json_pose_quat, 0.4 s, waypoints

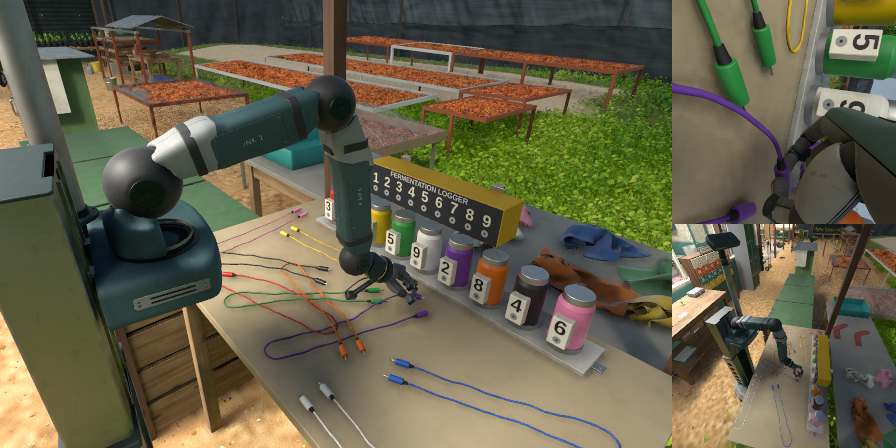R 627 -57 889, 48 -57 -67, 73 68 -7, 0, tips 18 34 106, 18 59 108, 5 40 64. Base. Camera 5 -672 1540, 46 76 -46, 85 -52 0
{"arm": {"position": [0.627, -0.057, 0.889], "rotation": [0.361, 0.350, 0.843, -0.190], "gripper": 0.000, "thumb": [0.018, 0.034, 0.106], "index": [0.018, 0.059, 0.108], "middle": [0.005, 0.040, 0.064]}, "base": [0.000, 0.000, 0.000]}

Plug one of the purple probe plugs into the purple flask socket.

{"arm": {"position": [0.631, -0.058, 0.910], "rotation": [0.370, 0.152, 0.868, -0.296], "thumb": [0.021, 0.056, 0.093], "index": [0.023, 0.038, 0.093]}, "base": [0.000, 0.000, 0.001]}
